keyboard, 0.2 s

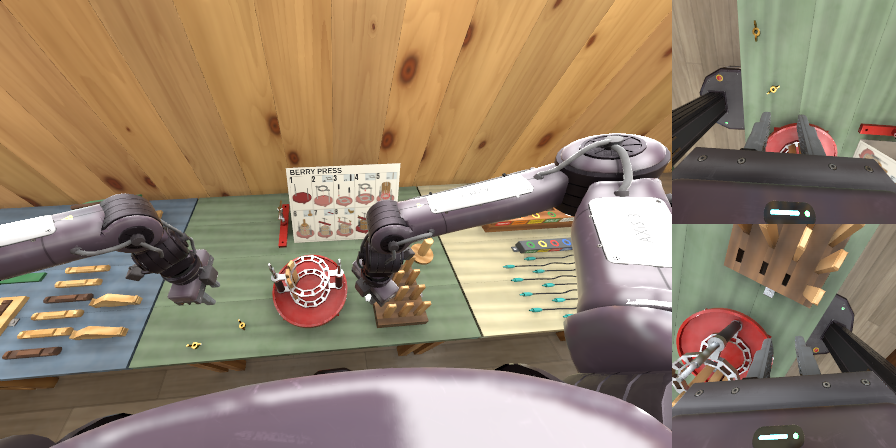R 89 590 224, -1 100 1, 58 1 -82, 29. L -315 557 215, 0 100 1, -7 -1 100, 34. Base. Camera 777, 0 79 62, 100 0 0

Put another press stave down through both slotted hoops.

R> d35 s7 e13
